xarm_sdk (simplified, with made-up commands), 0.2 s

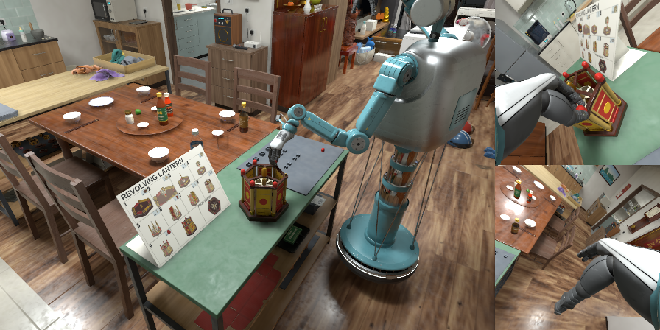R 460 -109 691, 0 0 -100, 100 0 0, 96, tips 15 -12 123, 21 106 124, 4 106 125. L 264 645 196, 3 7 -100, 26 -96 -6, 9, tips 16 -35 125, 21 -60 127, 4 -58 126. Base. Camera -550 1433 927, 65 -51 -55, -62 -79 0
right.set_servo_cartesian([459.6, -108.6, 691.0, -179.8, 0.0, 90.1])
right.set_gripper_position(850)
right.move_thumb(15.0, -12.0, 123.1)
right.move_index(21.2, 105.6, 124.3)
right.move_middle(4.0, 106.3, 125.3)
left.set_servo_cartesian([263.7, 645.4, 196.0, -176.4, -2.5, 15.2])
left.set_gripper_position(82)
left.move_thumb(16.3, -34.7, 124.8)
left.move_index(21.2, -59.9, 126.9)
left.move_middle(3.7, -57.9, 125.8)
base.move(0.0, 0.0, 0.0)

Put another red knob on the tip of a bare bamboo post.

right.set_servo_cartesian([459.8, -108.7, 690.8, -179.8, 0.0, 90.1])
left.set_servo_cartesian([263.8, 645.3, 193.4, -176.5, -2.5, 15.2])
left.set_gripper_position(0)
left.move_thumb(15.2, -45.8, 121.4)
left.move_index(20.7, -55.8, 125.8)
left.move_middle(4.5, -50.4, 122.6)
base.move(-0.1, 0.2, 0.0)
